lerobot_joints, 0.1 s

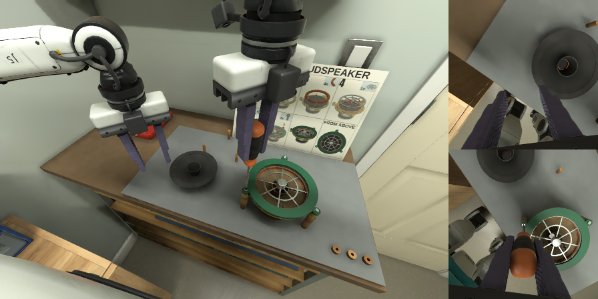R joints 129 6 -104 88 -51 84 30, 386 30 247, 1 0 -100, 72 -70 1, 29. L joints 115 62 -104 120 -76 92 -82, 380 266 149, 0 0 -100, 66 -75 0, 51. Torso joints 385. Base. Head 15 45. Camera 148 21 477, 68 18 -71, 26 -97 0
{"right_j1.pos": 129.2, "right_j2.pos": 6.2, "right_j3.pos": -103.6, "right_j4.pos": 88.3, "right_j5.pos": -51.0, "right_j6.pos": 84.4, "right_j7.pos": 29.7, "right_grip.pos": 23, "left_j1.pos": 115.1, "left_j2.pos": 62.2, "left_j3.pos": -103.8, "left_j4.pos": 120.0, "left_j5.pos": -75.7, "left_j6.pos": 91.6, "left_j7.pos": -82.0, "left_grip.pos": 39, "t1.pos": 385.1, "forward.pos": 0.0, "left.pos": 0.0, "turn_left.pos": 0.0, "pan.pos": 15.1, "tilt.pos": 45.0}

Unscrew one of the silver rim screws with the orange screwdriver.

{"right_j1.pos": 125.4, "right_j2.pos": 7.1, "right_j3.pos": -99.4, "right_j4.pos": 88.3, "right_j5.pos": -54.7, "right_j6.pos": 87.4, "right_j7.pos": 2.7, "right_grip.pos": 15, "left_j1.pos": 115.2, "left_j2.pos": 62.1, "left_j3.pos": -103.7, "left_j4.pos": 119.9, "left_j5.pos": -75.6, "left_j6.pos": 91.7, "left_j7.pos": -82.0, "left_grip.pos": 39, "t1.pos": 384.5, "forward.pos": 0.0, "left.pos": 0.0, "turn_left.pos": 0.0, "pan.pos": 15.1, "tilt.pos": 45.0}
